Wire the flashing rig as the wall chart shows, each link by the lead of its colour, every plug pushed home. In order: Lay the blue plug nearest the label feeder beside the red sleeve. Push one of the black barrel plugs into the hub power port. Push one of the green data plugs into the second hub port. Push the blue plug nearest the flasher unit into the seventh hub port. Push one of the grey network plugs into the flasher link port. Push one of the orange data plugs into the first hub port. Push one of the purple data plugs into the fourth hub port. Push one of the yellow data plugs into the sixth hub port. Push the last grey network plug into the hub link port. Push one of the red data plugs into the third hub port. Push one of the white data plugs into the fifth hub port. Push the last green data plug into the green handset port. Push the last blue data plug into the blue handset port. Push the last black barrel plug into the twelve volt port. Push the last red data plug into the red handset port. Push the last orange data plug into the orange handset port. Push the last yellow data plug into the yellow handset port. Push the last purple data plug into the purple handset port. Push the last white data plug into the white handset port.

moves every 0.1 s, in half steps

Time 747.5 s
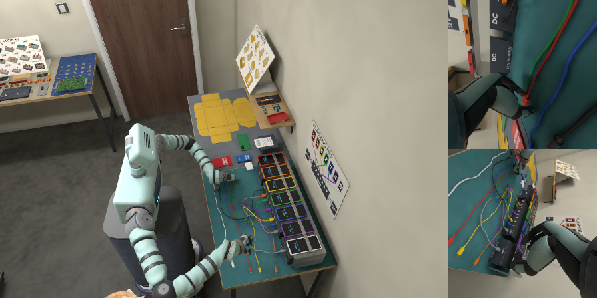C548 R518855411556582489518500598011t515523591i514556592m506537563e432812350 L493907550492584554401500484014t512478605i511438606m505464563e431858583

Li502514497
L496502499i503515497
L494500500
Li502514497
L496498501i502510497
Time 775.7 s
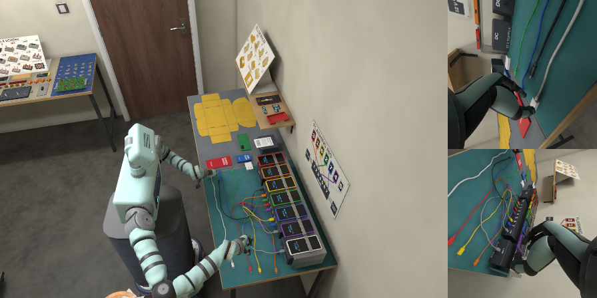C548 R518854411556582489518500598011t515523591i514556592m506537563e433813350 L464904555488584553402499478013t513479605i513443606m505463562e392876577

L499524503
L499518503
L499510503t500496500i500504500
L496504501501500497500t500494500i500505500
L496504501501500496500i500506500
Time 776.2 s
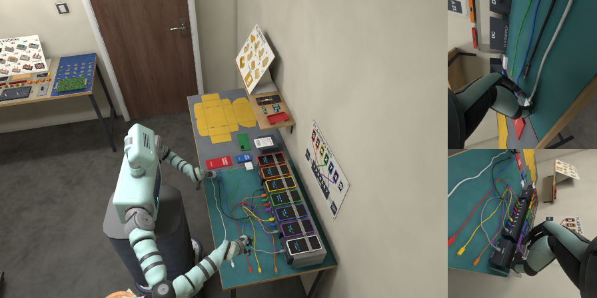C548 R517855411556582489518500598011t515523591i514556592m506537563e433813350 L464908555488584554403501477011t512477605i512443606m505463562e392875577

Lt501493499i501508499
L497502503t501492499i501508499
Li501509499
Lt501495500
Lt501497499i501507498
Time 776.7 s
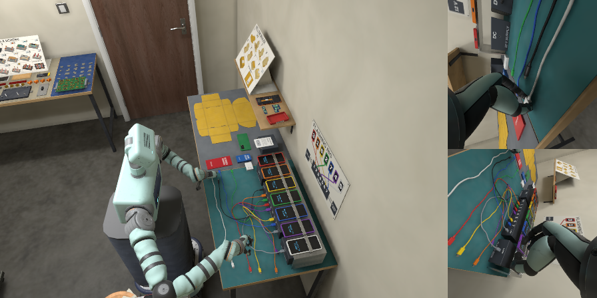C548 R518855411556582489518500598011t515523591i514556592m506537563e433813350 L464907555489584553403502477004t512472605i512446607m505463562e392875578

L497502503t501492497i502513496m500500498
Lt502487495i503518493m500500497
Lt502486495i503518493
L496500501t502484494i504520492m500500497
L496498501t502482493i504522491
